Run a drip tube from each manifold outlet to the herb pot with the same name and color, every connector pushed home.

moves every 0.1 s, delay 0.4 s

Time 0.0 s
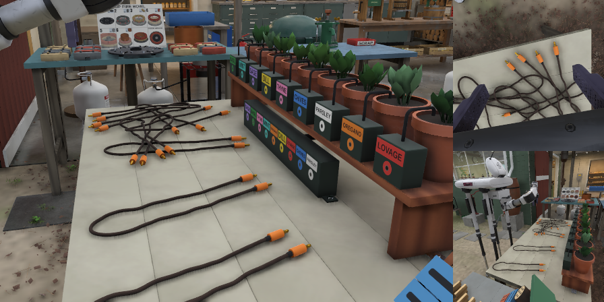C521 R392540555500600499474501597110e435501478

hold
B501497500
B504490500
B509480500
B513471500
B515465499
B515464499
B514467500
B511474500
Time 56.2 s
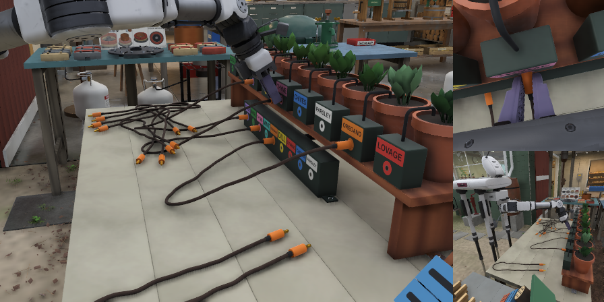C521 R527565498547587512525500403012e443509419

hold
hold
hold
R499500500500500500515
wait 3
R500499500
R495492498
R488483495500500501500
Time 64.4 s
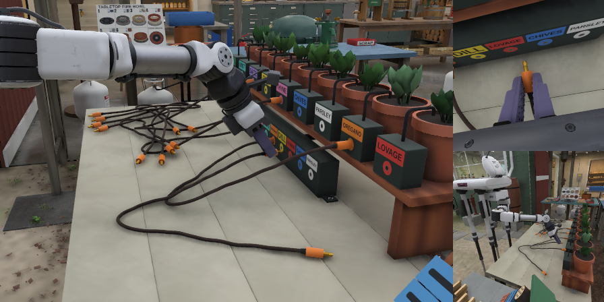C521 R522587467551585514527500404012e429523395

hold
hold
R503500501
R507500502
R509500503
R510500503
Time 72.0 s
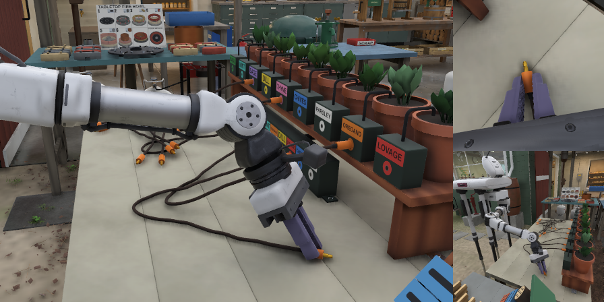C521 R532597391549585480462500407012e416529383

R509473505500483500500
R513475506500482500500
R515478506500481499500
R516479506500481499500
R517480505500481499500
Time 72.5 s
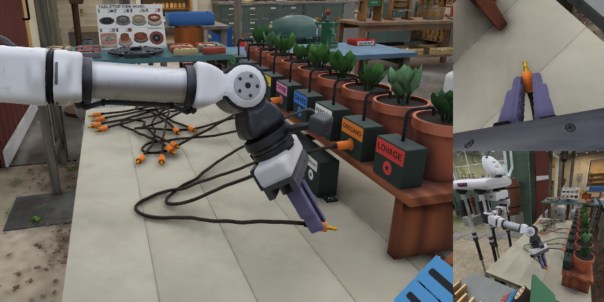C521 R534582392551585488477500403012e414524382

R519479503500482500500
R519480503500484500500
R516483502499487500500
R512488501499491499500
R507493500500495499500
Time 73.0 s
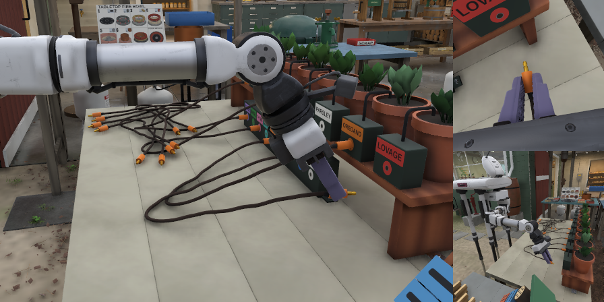C521 R542571395553585505509500400012e421525387

R503498500500498500500
R500500500
hold
hold
hold
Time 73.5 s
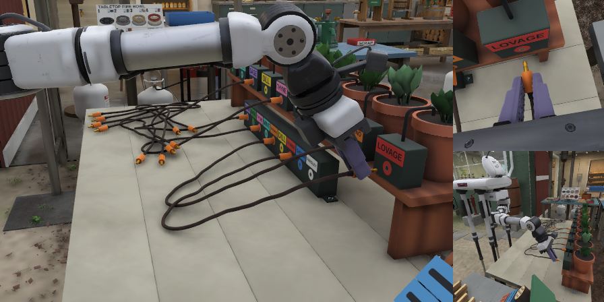C521 R548565395552584514526500403012e427524392

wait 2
R505500501
R509499502
R511500503
R510500503
R510500503
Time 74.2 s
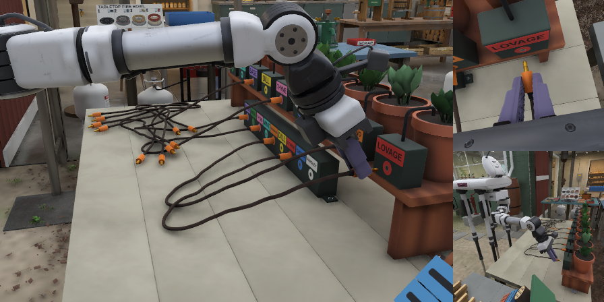C521 R548565395551585514526500403012e428524393

R510500504
R511500505
R512500506
R512500506
R513500506
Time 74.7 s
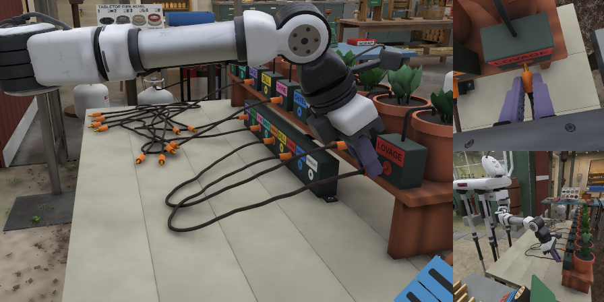C521 R552565397551585514526500403012e433524399

R513500506
hold
hold
hold
hold
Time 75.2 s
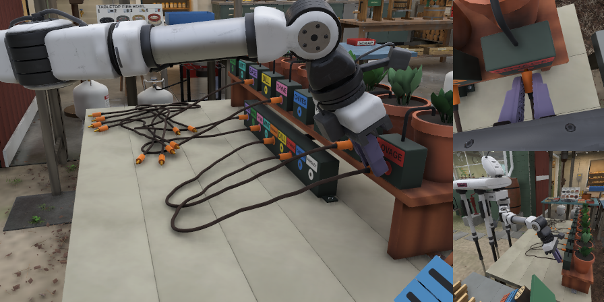C521 R554564397549586513526500403012e437524404

R505500503500500498500
R501500501500500499500
R499500500500500500500
R497499500
hold
hold
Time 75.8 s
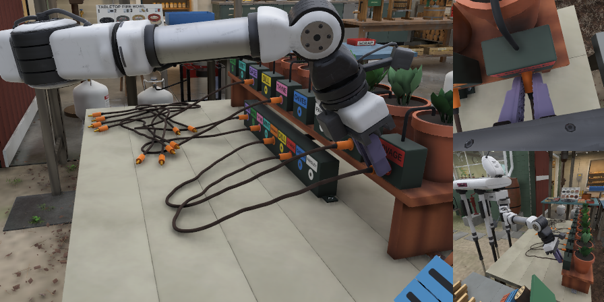C521 R555564397549586513525500403012e437524404

hold
R499499500500500500500
hold
hold
hold
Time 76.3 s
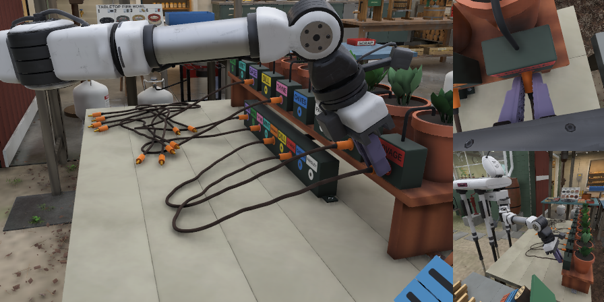C521 R555564397550586513525500403012e436524403

R500500500
hold
hold
hold
R500500500500500500515
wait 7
R498498500
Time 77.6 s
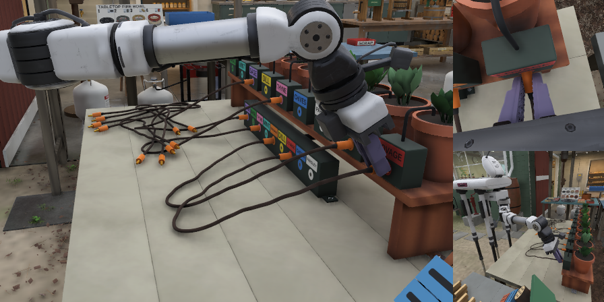C521 R555564397550586513525500403012e436524403

R491489500500500501500
R483481501
R474479508500503500500
R467487518500506500500
R460497531500510500500
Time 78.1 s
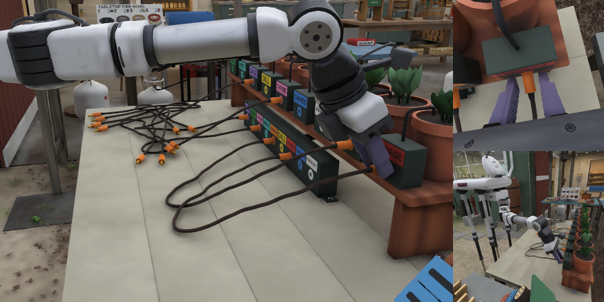C521 R555564397550586513525500403027e436524403

R457506541501513500500
R456511546501515501500
R458513548501516501500
R460514549500517501500
R461515549500517501500
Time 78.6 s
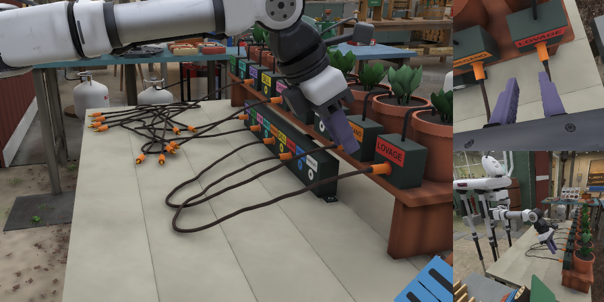C521 R539558406550586507515499401027e418516386

R461514550500518501500
R461514550501518500500
R461512551501519500500
R461512550501519501500e523504516
R462511551500519501500e530512519
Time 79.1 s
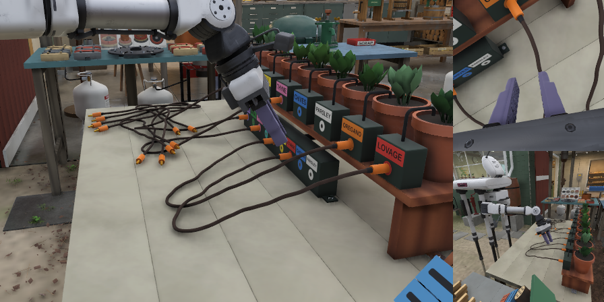C521 R518565429550586493487500401027e412505385

R462513551500519501500e533510524
R461511551500519501500
R461511551500519501500
R461511551501519501500
R460512552501518500500e534501547
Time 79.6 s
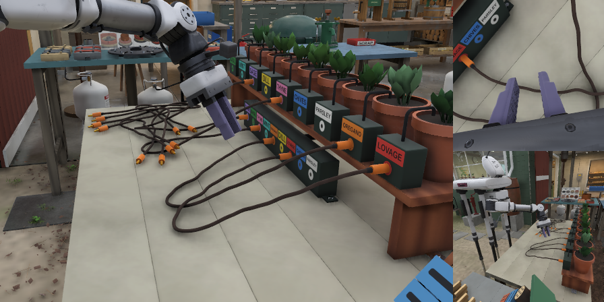C521 R498571454545586477456500410027e423505394

R460512551500517500500e532498552
R461512550500516501500
R463513547500515501500
R467513542500513501500
R474511533500510500500
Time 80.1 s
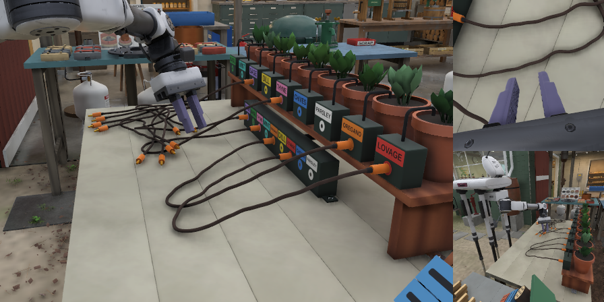C521 R480576477537586466432500427027e437505410

R482508523501507500500e507499527
R491505511
hold
hold
hold
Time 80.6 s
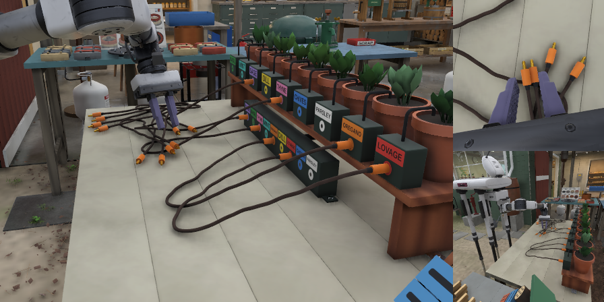C521 R461582499528586457416500446027e449508437

R501500499500500501486
R503503491
R507506482500500500500
R510509473
R511510471
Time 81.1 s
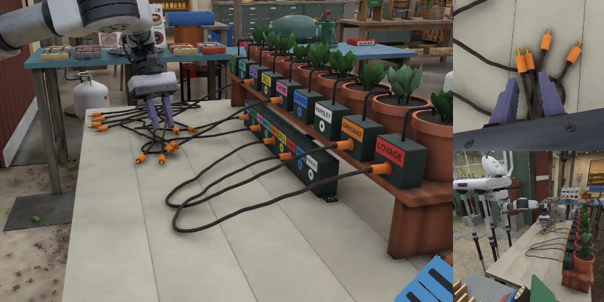C521 R460583501527586457415500447027e449508438

R509512474499500500500
R507513481
R504514490
R502513496500500500515
R503508501
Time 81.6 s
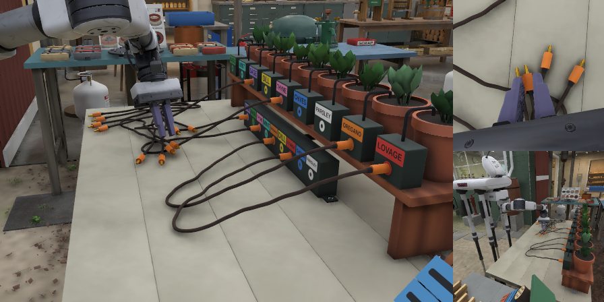C521 R464587491526587457415500447013e447508428

R506503503500500499529
R508500505
R508500505
hold
R502501501500500500479
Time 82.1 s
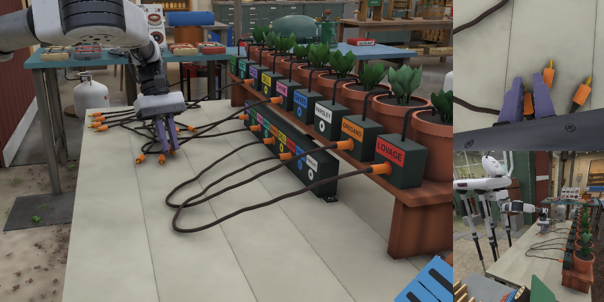C521 R466592487526586457415499447013e447510427

R498504499
R497507498
R497506498
hold
hold
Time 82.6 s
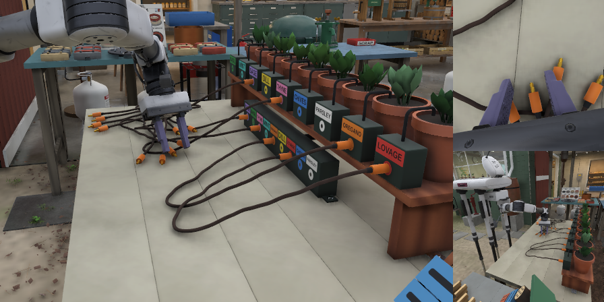C521 R469592489527586457415500447042e447511428

hold
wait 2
R499502500
R498504501501501501500
R495504506
R493502511
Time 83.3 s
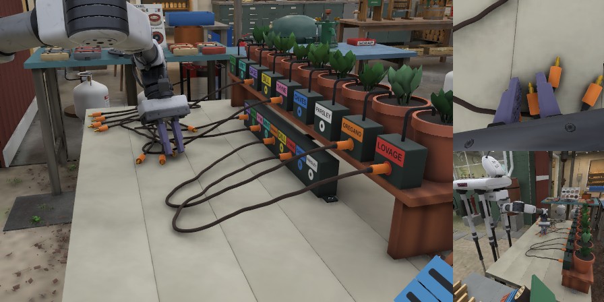C521 R468594488527586457415500447020e448512428

R492501514
R494500512
R496500508
hold
hold
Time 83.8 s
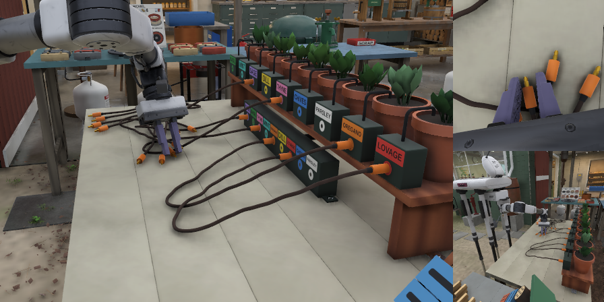C521 R465595491526587457415500448020e449513431

hold
hold
hold
hold
R499501500
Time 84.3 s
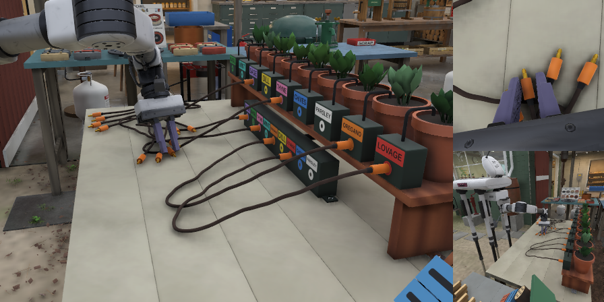C521 R464595493526587457415500448020e449514433

hold
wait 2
R500501502501499501500
R499501504502499501500
R499502506503499502500
R499502505503499502500
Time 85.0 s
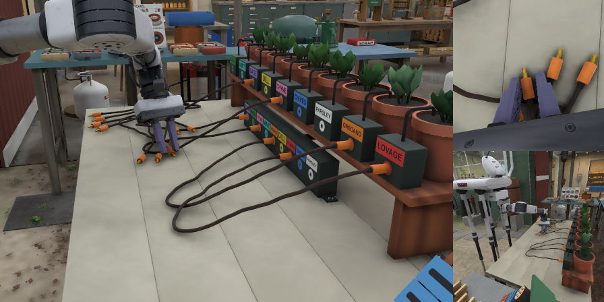C521 R464596493526587457415500448020e449514433

R500501503
R500500502501500500500
R500500501
R500500500500500500480
hold
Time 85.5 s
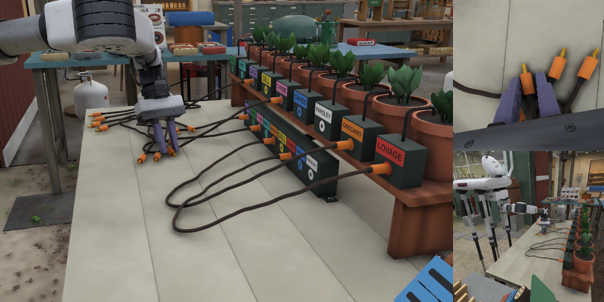C521 R464596495524589461415499447020e449515432

hold
hold
hold
hold
hold
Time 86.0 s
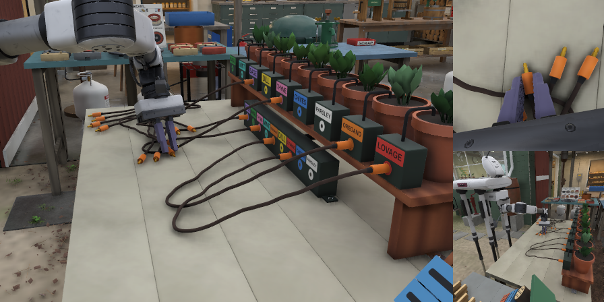C521 R464596495524589461415500447013e449515432

hold
R498489500
R497477500
R497464499500497500500
R499460497500493499500
R508467495499490499500
R520479492498488499500
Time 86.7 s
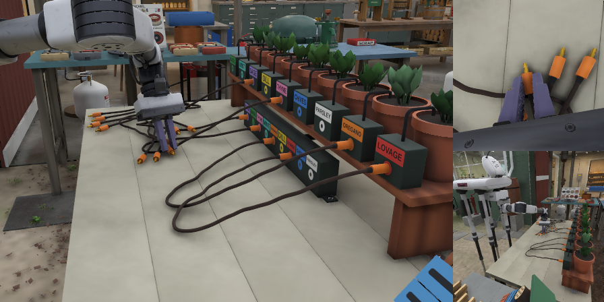C521 R463592495524589461415500447012e449512431

R535491487498483499500
R546499480498478498500
R551503475498475497500
R551504472498473496500
R550503470498472496500
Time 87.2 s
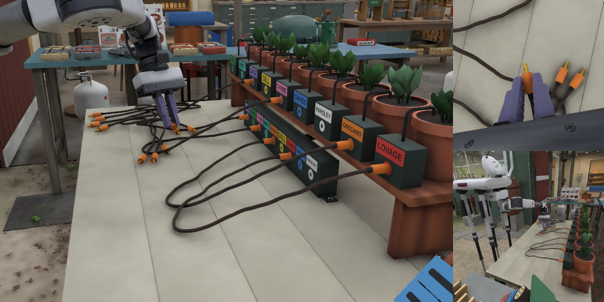C521 R470579492532588465427499432012e444504425

R549503468499472496500
R548503467499472496500
R546503466500472496500
R545504465500473496500
R544506465500474496500
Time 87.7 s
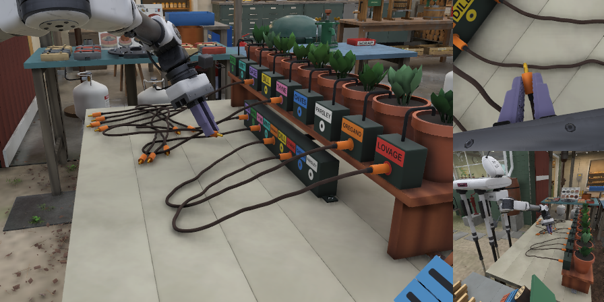C521 R495580479549585481464499407012e435505408

R542511469500476496500
R539517474501479496500
R530520483501484497500e499518494
R520519491500489498500
R509511498
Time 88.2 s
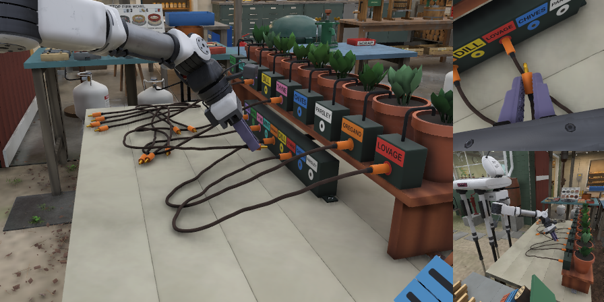C521 R517583462557582505509499400012e425511394

R503505499
hold
hold
hold
R504500502501500501500
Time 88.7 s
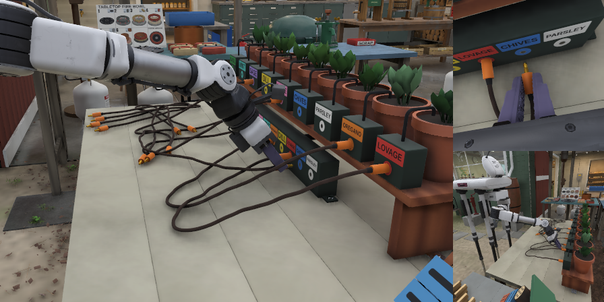C521 R526590458558580515526499403012e426517392

R508500503
R511500504
R511500502
R510499503
R510499503
R511499504
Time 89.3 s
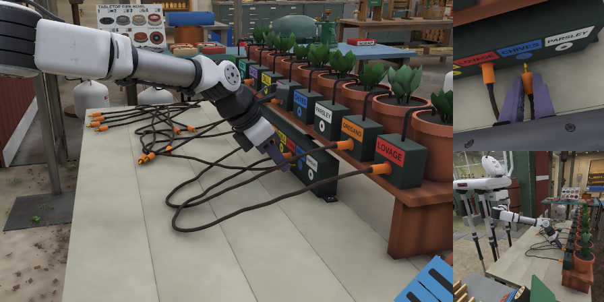C521 R529590459557581515525501403012e427518394

R513499504
R512499504
R513499504
R513499504
hold
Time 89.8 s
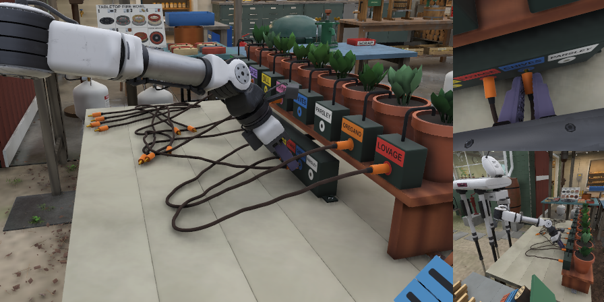C521 R532590459556582515525500403012e430519397

hold
R505500502500500498500
R501500501500500499500
R499500500
R498500499500500500500
hold
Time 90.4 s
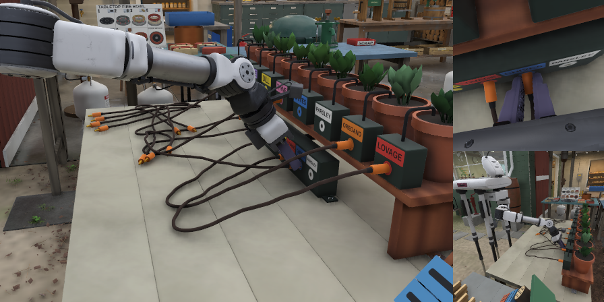C521 R534590460555582515525500403012e431519398

R498500500
hold
hold
R500500500500500500500
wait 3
R499500499500500500515
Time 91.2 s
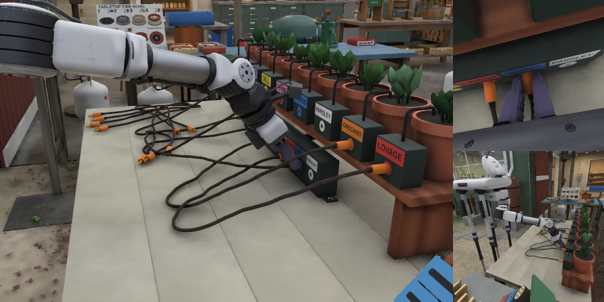C521 R534590460555582514525500403012e431519397

hold
hold
hold
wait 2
R498496500
R491488499
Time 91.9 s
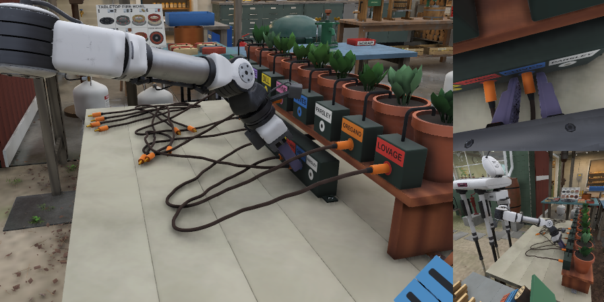C521 R533590459555582514525500403027e431519397

R483477500500503501500
R473468504500511501500
R465464511500519501500
R458467518500526501500e496468508
R455473524500531501500e506482514
R455481529500533501500e516494520
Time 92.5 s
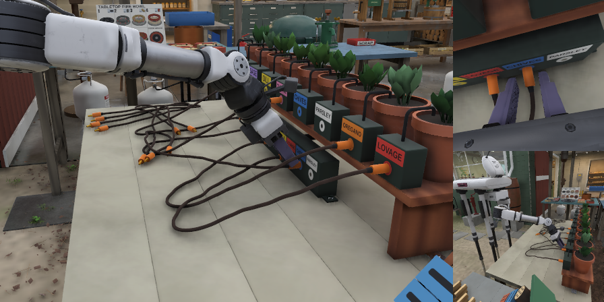C521 R529584459555582513522500403027e427512395

R456488531500533501500e524503526
R457494532500533502500e528502534
R457498532501534502500
R459502533501534502500
R459506534500534502500e527498550
